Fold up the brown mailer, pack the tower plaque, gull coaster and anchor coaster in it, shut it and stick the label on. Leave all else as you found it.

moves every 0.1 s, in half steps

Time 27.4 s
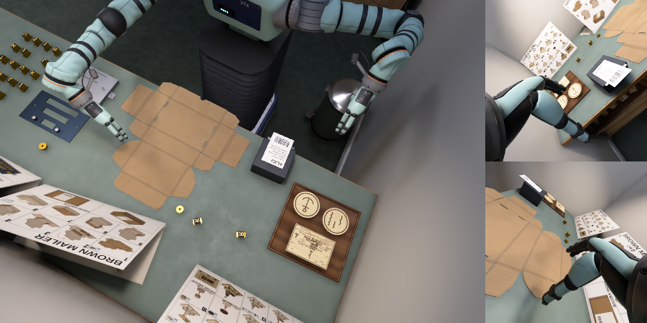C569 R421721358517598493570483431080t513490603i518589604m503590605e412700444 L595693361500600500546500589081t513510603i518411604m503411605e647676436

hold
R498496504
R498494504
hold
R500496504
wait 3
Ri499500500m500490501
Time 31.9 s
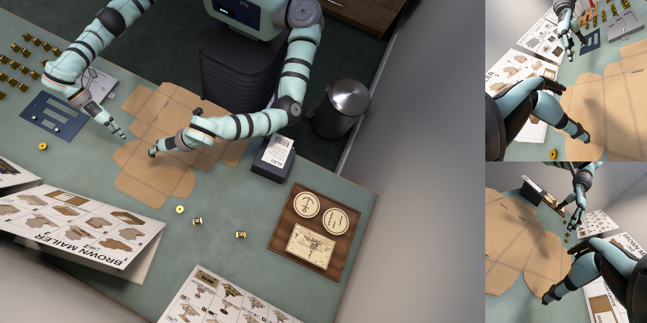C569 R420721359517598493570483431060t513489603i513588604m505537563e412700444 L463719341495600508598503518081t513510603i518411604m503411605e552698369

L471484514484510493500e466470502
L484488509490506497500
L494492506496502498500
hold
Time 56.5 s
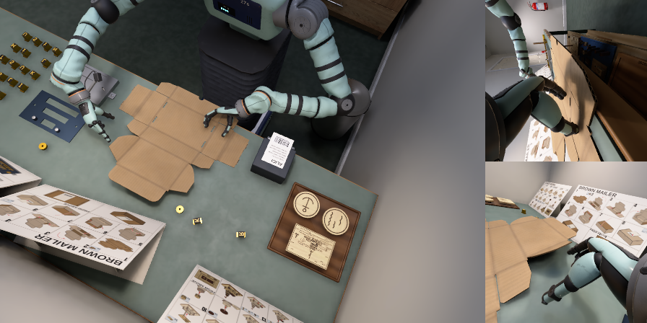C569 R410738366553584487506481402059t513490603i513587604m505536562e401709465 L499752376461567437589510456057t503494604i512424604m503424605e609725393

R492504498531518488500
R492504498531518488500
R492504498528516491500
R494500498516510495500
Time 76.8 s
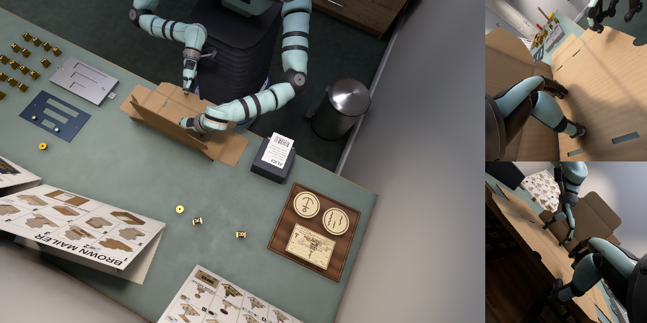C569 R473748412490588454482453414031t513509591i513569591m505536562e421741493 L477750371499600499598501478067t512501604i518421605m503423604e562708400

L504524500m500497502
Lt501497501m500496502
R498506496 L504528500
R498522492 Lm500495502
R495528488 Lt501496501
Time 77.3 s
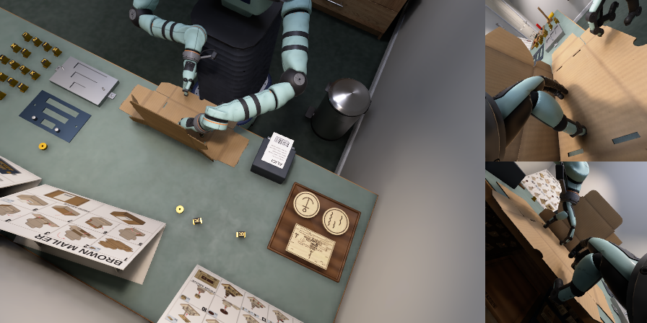C569 R472751412490588454482453414031t513509591i513569591m505536562e421741493 L477750371499600499598501478066t512501605i518421605m503423605e561708400

R491522482 Lm500494502
R489512479
R489504479e493488488 L504530502t501496500
R491494482e493488486 Lm500493502
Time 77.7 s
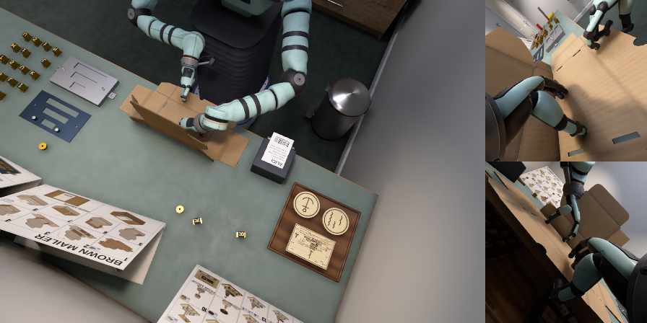C569 R470754408490588454482453414031t513509591i513569591m505536562e419739492 L477750371499600499598501478066t512501605i518421605m503423605e562708400

R495484488e497492490 Lt501495500
R498476492e501494490
R498468496e501494490 Lm500492502
R496462494e501492488
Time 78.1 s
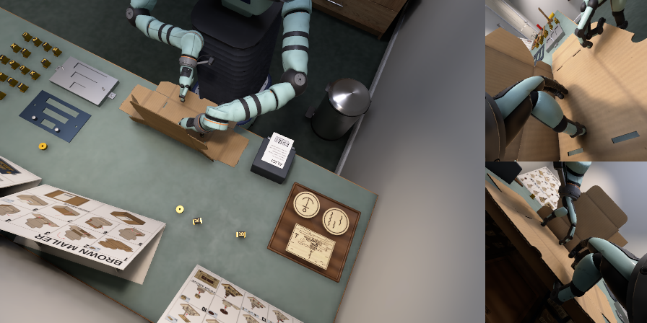C569 R470750406490588454482453414032t513508591i513569591m505536562e419738490 L477750371499600499598501478066t512501604i518421605m503423605e562708400

R493458486e501488482
R491458480e501486480 Lt502495501m500492502
R487462477t499502499e499484478
R485468473e497480478 Lm500491502
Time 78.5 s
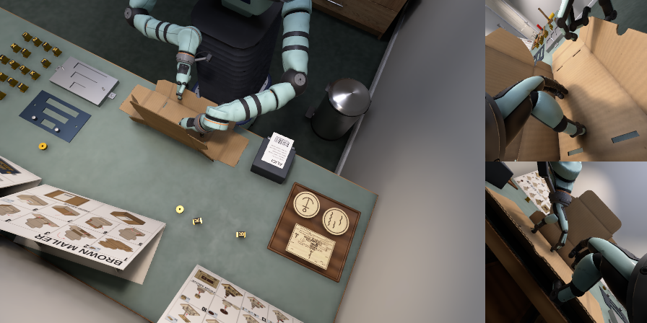C569 R468742403490588453482452414033t513507592i513569591m505536562e418735486 L477750371498600499598501478066t512501604i518421605m504422605e562708400

R482474467t499503499e495478478 Lt502494501
R480480463504502500500e495476476 L502530502
R478490461508500498500 Lm500491501
R478498457510500497500t499503498
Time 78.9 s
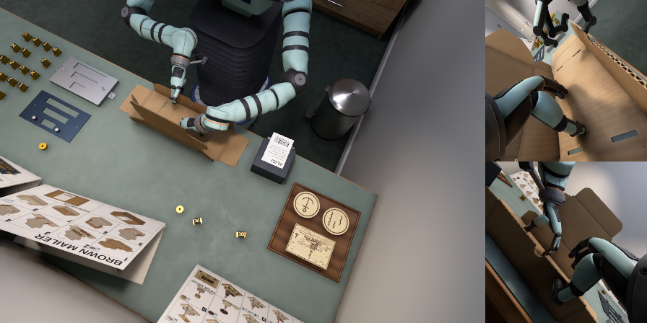C569 R464738395491589456482455413032t513508592i513569591m505536562e417730481 L477750371498600499598502478066t513500604i518421605m504422606e562708400

R478508457512500497500
R480516461512500497500t498503498 Lm500491501
R482518467514500497500
R485518475510500497500t498502499
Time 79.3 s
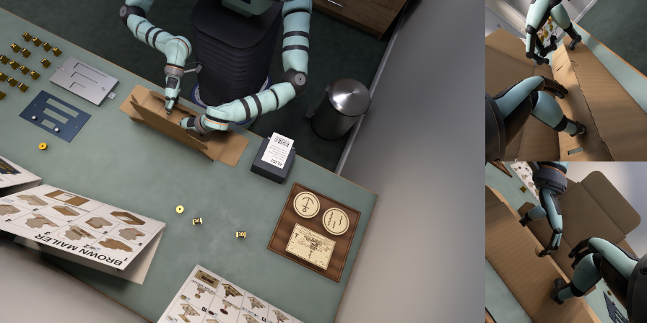C569 R460740387492593465481464409030t513510591i513569591m505536562e418726477 L477750371498600499598501478066t513500604i518421605m504422606e562708400

R487518481
R489516487502500500500 Lm500491500
R491514488 Lt502496501
hold
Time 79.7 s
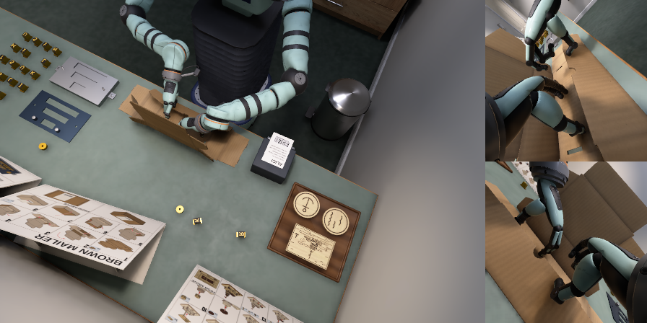C569 R459742385493594467480466408030t513510591i513569591m505536562e418725476 L477750371499600499598501479065t512499605i518421605m503421605e562708400

Rt499500500
Lt503497501
R494514492
R494514492 Lt504497501
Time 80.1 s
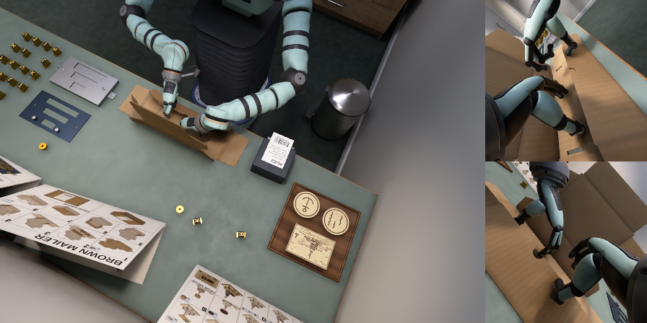C569 R459742385493594467480466408031t513509591i513569591m505536562e418725476 L477750371499600499598501479066t512499605i518421605m503420605e562708400

R494516492 Lt504497500m502493501
R493522490 L500532500t504498500
R491524488 Lt503500500i500501500m501496501
R491524488 Lt501495501i500505501m501502501
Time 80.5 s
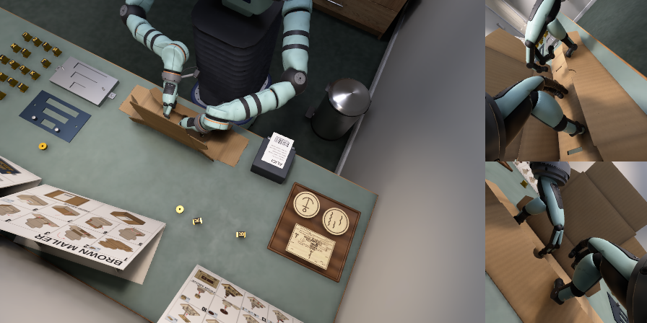C569 R459743385493594467480466408031t513509591i513569591m505536562e419725475 L477750371499600499598501479066t512499605i518422605m503421605e561708400

R491524490 Lt501491501i500507501m501504500
R491526490t499500500 Lt501494500i500504500m501503500
R491528488 Lt502495500i500502500m501502500
L502532498i500501500
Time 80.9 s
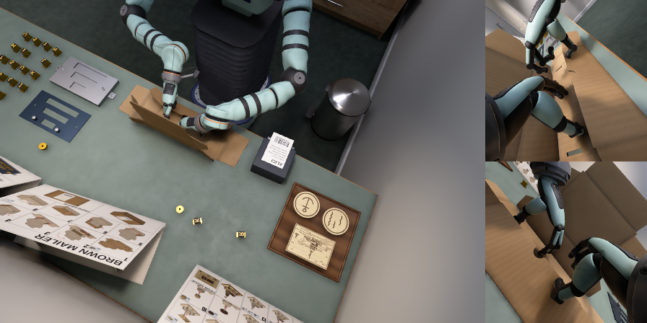C569 R459743385493594467480467408030t513510591i513569591m505536562e419725475 L477750371499600499598501479065t510500604i517424605m503422605e561708400

R491530486t499499501 L502534498t502496501i500500501m501501501
hold
R491532486t499498501 Lt503497501m501500501
Li501499500
Lt503498500
Rt499498501 L500536496
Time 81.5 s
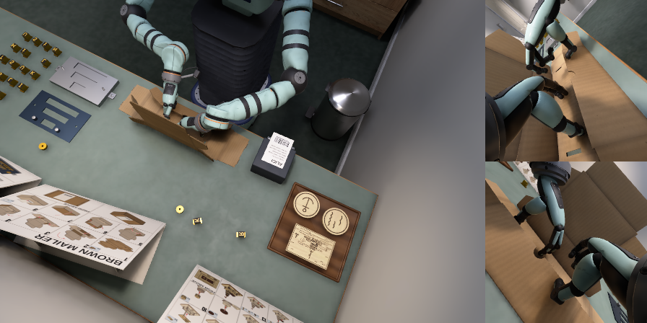C569 R459743385493594468480467408030t512510591i513569591m505536562e419725475 L477750372498600499598501479065t510500604i516424606m503422605e561708400

R489534487 Lt503499500
hold
Rt499497501
hold
Li501498500
hold
hold
hold
hold
hold
Rt500497501
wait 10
Rt500497501
hold
hold
hold
hold
hold
hold
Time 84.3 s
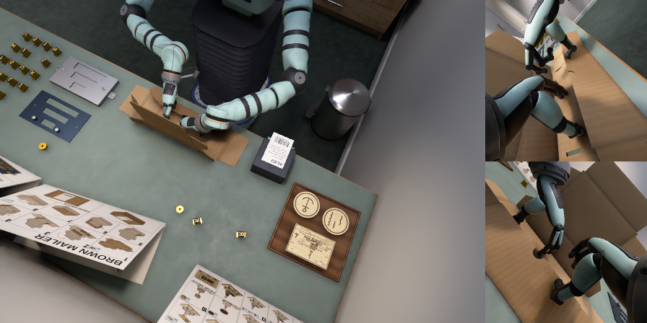C569 R459743384493594468480467408031t513509591i513569591m505536562e419725475 L477750372498600499598501479065t510500604i516424606m503422605e561708400

R496532498510500497500
R500528508522502495500
R503524512528502495500t499496501
R505524516532502492500t500493501
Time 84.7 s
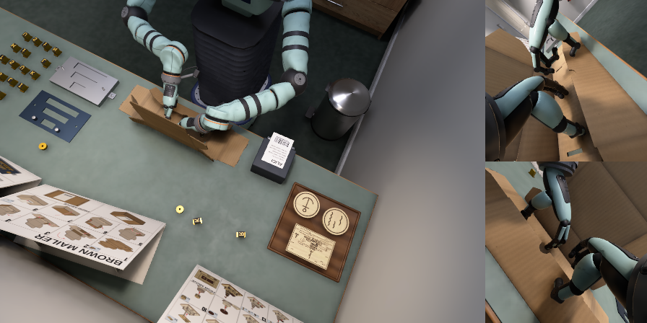C569 R460746388497599486478485403032t512508592i513569591m505536562e421724473 L477750371498600499598501478065t511501604i518424606m504422605e562708400

R505518516534504492500t500493501 L502534498
R505514514534504492500
R505512512534502492500t500499500 L502532500
R503514510536502492500t500502499
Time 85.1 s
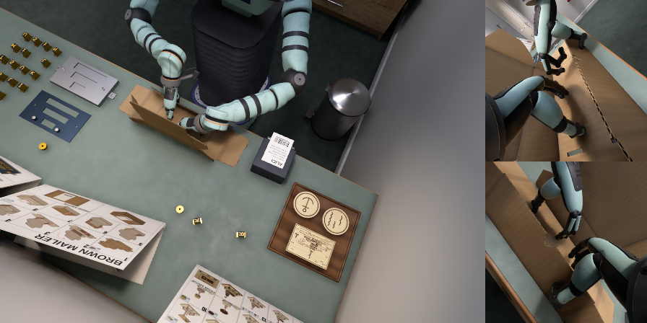C569 R461748392503599512476512404036t513504592i513569591m505536562e425723469 L477750371498600500598501478065t512501604i518424606m504423605e562708400

R501512510536502490500t499503499
R499512510534502490500t499504499
R499514510534502492500e513476477
R499516510534500492500t499503499e509470478
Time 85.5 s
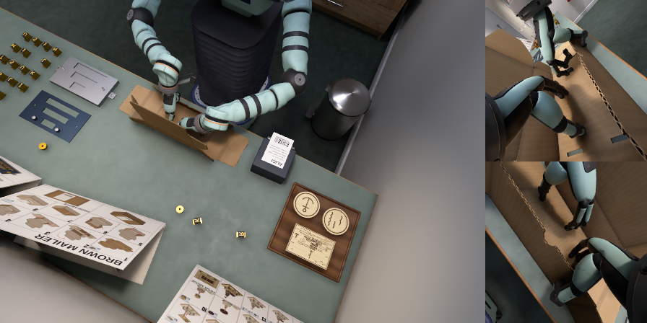C569 R462750395510592537476538411033t512507591i513569591m505536562e429718464 L477750371498600500598501478065t512501604i518424606m504422605e562708400

R500520506524500493500t499503500e505478486
R500528504514500495500i500501501e504492494
R498528504e502502500
R500528506508500498500t500501500i499503504 L502534498
